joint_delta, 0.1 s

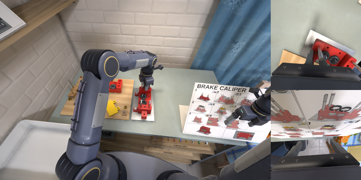R joints -24 20 -62 102 1 56 -42, 383 -419 962, 0 0 -100, 12 -99 0, 100. L joints -21 53 -4 70 -17 64 -35, 567 53 905, 0 0 -100, -88 -47 0, 17. Torso joints 492. Base. Head 12 50. Camera 48 14 1501, 62 13 -77, 20 -98 0

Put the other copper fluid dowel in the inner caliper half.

R500500500500500499500500 L495491499494503515508507 B500500500
